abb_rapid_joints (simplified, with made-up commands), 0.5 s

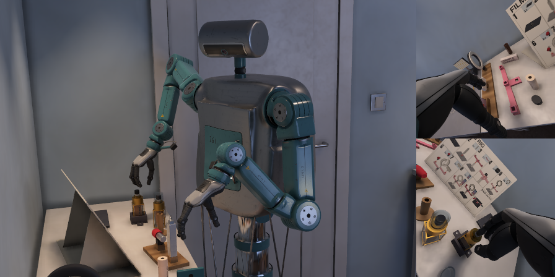R joints 46 121 -111 136 -38 -20 118, 173 -452 153, 0 0 -100, 100 -5 0, 25, tips 15 26 124, 24 66 125, 7 67 125. L joints 4 13 -13 144 3 -105 19, 358 201 206, 0 0 -100, -100 0 0, 96, tips 15 12 123, 21 -106 124, 4 -106 125. Torso joints 402. Base. Camera 1110 1307 735, -57 -80 -20, -81 59 -3
T_ROB_R: MoveAbsJ [46.2,121.3,-110.7,136.2,-37.7,-20.4,117.9], v10, fine, tool0;
T_ROB_R: g_MoveTo 25.3;
T_ROB_R: Set_thumb [15.1,26.2,124.2];
T_ROB_R: Set_index [23.7,66.3,125.4];
T_ROB_R: Set_middle [6.5,66.8,125.5];
T_ROB_L: MoveAbsJ [3.9,13.2,-12.6,143.9,2.9,-105.3,18.7], v10, fine, tool0;
T_ROB_L: g_MoveTo 96.0;
T_ROB_L: Set_thumb [15.1,12.0,123.1];
T_ROB_L: Set_index [21.2,-105.7,124.2];
T_ROB_L: Set_middle [4.1,-106.2,125.3];
Set_torso [402.5];
Set_base [0.0,0.0,0.0];

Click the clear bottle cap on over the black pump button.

T_ROB_R: MoveAbsJ [55.2,109.3,-139.0,131.5,-47.2,-46.6,136.9], v300, fine, tool0;
T_ROB_R: g_MoveTo 53.7;
T_ROB_R: Set_thumb [15.1,12.2,124.2];
T_ROB_R: Set_index [23.7,81.3,125.4];
T_ROB_R: Set_middle [6.5,80.8,125.5];
T_ROB_L: MoveAbsJ [3.9,13.2,-12.7,143.7,2.8,-105.1,18.7], v10, fine, tool0;
Set_base [-0.1,0.0,0.0];
